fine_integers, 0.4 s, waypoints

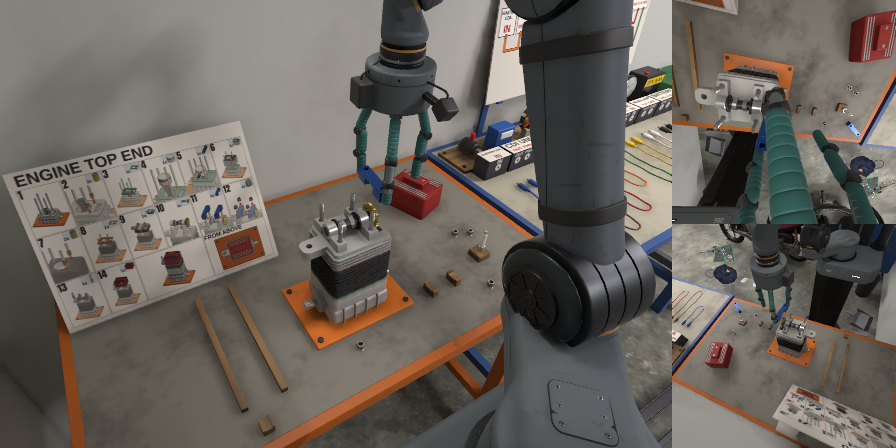R 517 -147 270, 0 0 -100, 80 -60 0, 92. Base. Camera 36 242 684, 65 -39 -65, -50 -87 2
51683,-14677,26971,-28111,-13988,17,9247,0,0,0

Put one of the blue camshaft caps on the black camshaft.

51691,-12595,25880,-27089,-15861,0,8323,2,-12,0
